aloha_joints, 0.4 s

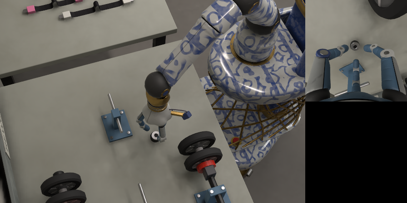R joints -27 29 -8 97 10 52 -13, 506 195 67, 1 8 -100, 89 46 4, 44, tips 0 -30 146, 26 15 147, -26 15 147. Torso joints 443. Base. Camera 810 806 1537, -20 -43 -88, -93 37 3
[-0.475, 0.509, -0.136, 1.697, 0.181, 0.911, -0.227, 0.31, 0.000, -0.030, 0.146, 0.026, 0.015, 0.147, -0.026, 0.015, 0.147, 0.443, 0.000, 0.000, 0.000]

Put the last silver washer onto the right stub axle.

[-0.532, 0.545, -0.167, 1.668, 0.112, 0.932, -0.151, 0.31, 0.000, -0.030, 0.147, 0.026, 0.015, 0.147, -0.026, 0.015, 0.147, 0.443, 0.000, 0.000, 0.000]
